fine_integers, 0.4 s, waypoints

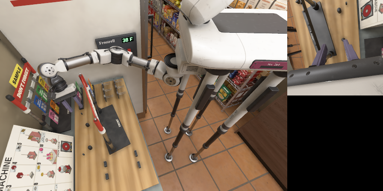R 767 222 1093, -31 29 -91, 88 44 -16, 44. Base. Camera 371 592 1683, 5 -62 -78, -100 -6 -1
76733,22174,109283,-14648,-22853,-1060,4434,0,0,0

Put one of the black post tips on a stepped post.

77770,20310,95994,-15128,-22527,-3737,4434,-7,3,1
